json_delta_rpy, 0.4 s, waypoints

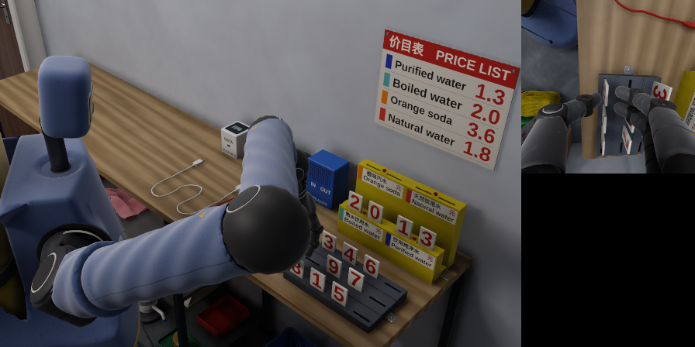R 569 -109 944, 10 6 -99, 82 56 12, 22, tips 0 -23 177, 15 21 178, -15 22 178. Base. Camera 289 -1149 1884, 15 82 -55, 98 -18 -1

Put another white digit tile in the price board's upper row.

{"arm": {"position": {"x": -0.9, "y": -1.0, "z": -22.6}, "rotation": {"roll": 0.0, "pitch": 0.1, "yaw": 0.0}, "grip": 0.07, "thumb": {"thumb_x": 0.0, "thumb_y": 5.0, "thumb_z": 0.0}, "index": {"index_x": 0.0, "index_y": -6.6, "index_z": 0.1}, "middle": {"middle_x": 0.0, "middle_y": -4.0, "middle_z": 0.0}}, "base": {"forward": 0.2, "left": -0.1, "turn_left": 0.0}}
